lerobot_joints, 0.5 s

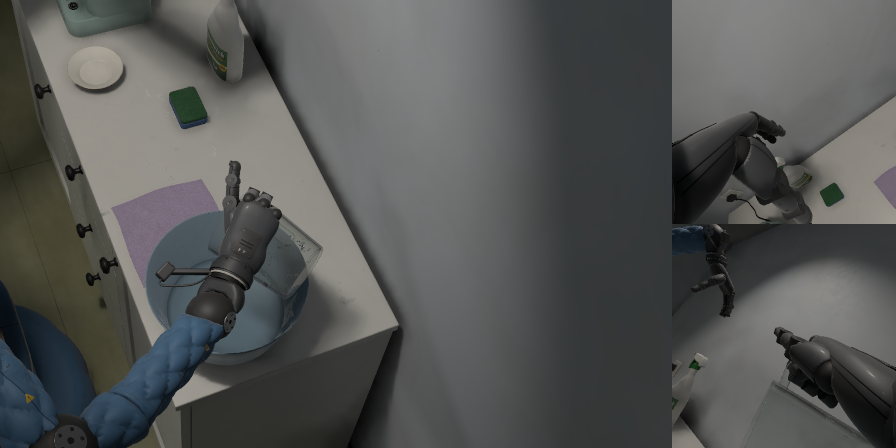R joints 57 67 -73 102 50 22 35, 569 -226 287, 53 70 -49, 49 22 84, 0, tips 69 94 79, 25 42 59, 6 45 57, -14 42 49. L joints 104 29 -70 95 67 -98 60, 563 121 447, 0 0 -100, -100 0 0, 96, tips 17 13 122, 29 -106 123, 6 -107 125, -18 -107 121. Torso joints 392. Camera 187 -981 1592, 31 43 -85, 90 -41 12
{"right_j1.pos": 57.2, "right_j2.pos": 67.0, "right_j3.pos": -73.0, "right_j4.pos": 102.3, "right_j5.pos": 50.0, "right_j6.pos": 22.2, "right_j7.pos": 35.3, "right_grip.pos": 0, "right_thumb_x.pos": 68.9, "right_thumb_y.pos": 94.4, "right_thumb_z.pos": 79.0, "right_index_x.pos": 24.9, "right_index_y.pos": 41.8, "right_index_z.pos": 58.9, "right_middle_x.pos": 5.6, "right_middle_y.pos": 45.1, "right_middle_z.pos": 57.4, "right_ring_x.pos": -13.6, "right_ring_y.pos": 41.8, "right_ring_z.pos": 48.5, "left_j1.pos": 104.0, "left_j2.pos": 29.0, "left_j3.pos": -69.9, "left_j4.pos": 95.1, "left_j5.pos": 67.0, "left_j6.pos": -97.8, "left_j7.pos": 60.3, "left_grip.pos": 100, "left_thumb_x.pos": 16.9, "left_thumb_y.pos": 12.6, "left_thumb_z.pos": 122.0, "left_index_x.pos": 29.1, "left_index_y.pos": -106.0, "left_index_z.pos": 123.5, "left_middle_x.pos": 5.6, "left_middle_y.pos": -106.9, "left_middle_z.pos": 124.6, "left_ring_x.pos": -18.0, "left_ring_y.pos": -107.0, "left_ring_z.pos": 121.0, "t1.pos": 391.6}

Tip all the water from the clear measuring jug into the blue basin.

{"right_j1.pos": 46.3, "right_j2.pos": 54.5, "right_j3.pos": -59.4, "right_j4.pos": 106.5, "right_j5.pos": 72.2, "right_j6.pos": 12.8, "right_j7.pos": 23.9, "right_grip.pos": 0, "right_thumb_x.pos": 66.4, "right_thumb_y.pos": 95.4, "right_thumb_z.pos": 79.4, "right_index_x.pos": 24.8, "right_index_y.pos": 43.5, "right_index_z.pos": 58.1, "right_middle_x.pos": 5.6, "right_middle_y.pos": 47.4, "right_middle_z.pos": 54.8, "right_ring_x.pos": -13.6, "right_ring_y.pos": 44.1, "right_ring_z.pos": 47.4, "left_j1.pos": 103.9, "left_j2.pos": 29.1, "left_j3.pos": -69.9, "left_j4.pos": 95.2, "left_j5.pos": 66.9, "left_j6.pos": -97.7, "left_j7.pos": 60.4, "left_grip.pos": 100, "left_thumb_x.pos": 16.9, "left_thumb_y.pos": 12.6, "left_thumb_z.pos": 122.0, "left_index_x.pos": 29.1, "left_index_y.pos": -106.0, "left_index_z.pos": 123.5, "left_middle_x.pos": 5.6, "left_middle_y.pos": -106.9, "left_middle_z.pos": 124.6, "left_ring_x.pos": -18.0, "left_ring_y.pos": -107.0, "left_ring_z.pos": 121.0, "t1.pos": 392.7}
